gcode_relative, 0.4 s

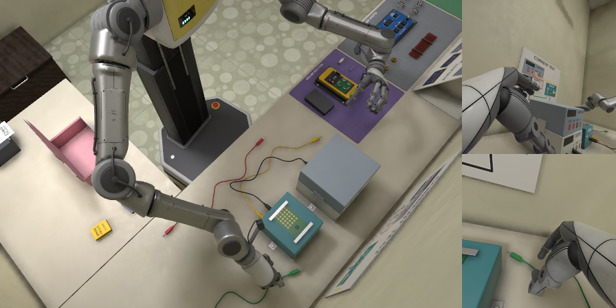R 712 -443 67, 14 29 -95, 91 -42 1, 11, tips 16 31 123, 18 70 124, 7 47 80, -11 43 72. L 652 155 167, -10 -95 -31, -68 29 -67, 104, tips 9 10 133, 25 -112 135, 6 -113 135, -11 -113 131. Camera 758 -590 1234, -30 30 -91, 81 59 -7

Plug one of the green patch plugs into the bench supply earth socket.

T1 G91 G1 X21.4 Y-2.6 Z-3.0 A4.2 B-0.8 C-7.3 S10.5
T2 G91 G1 X0.0 Y0.1 Z0.0
